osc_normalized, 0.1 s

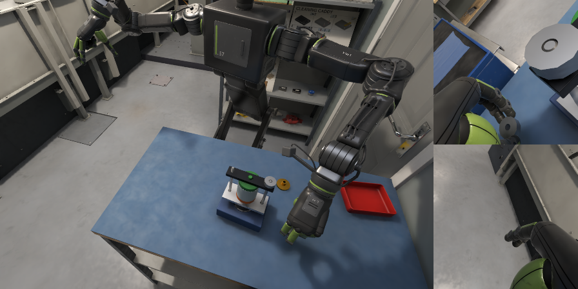R 438 -375 271, -1 0 -100, 92 -39 -1, 96, tips 15 -12 123, 24 105 124, 6 106 125, -10 40 66, -21 39 60. L 539 475 92, -1 1 -100, -100 0 1, 22, tips 15 -29 124, 24 -65 125, 6 -66 125, -10 -43 56, -22 -41 51. Base. Camera 829 422 639, -57 -37 -74, -57 82 2

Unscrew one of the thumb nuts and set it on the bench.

[0.000, 0.000, 0.000, 0.000, 0.000, 0.000, -1.00, 0.000, 0.000, 0.000, 0.000, 0.000, 0.000, 0.000, 0.000, 0.000, 0.000, 0.000, 0.000, 0.000, 0.000, 0.000, 0.005, -0.001, -0.109, -0.002, -0.006, -0.113, 0.86, 0.000, 0.000, 0.000, 0.000, 0.000, 0.000, 0.000, 0.000, 0.000, 0.000, 0.000, 0.000, 0.000, 0.000, 0.000, 0.000, 0.000, 0.000]
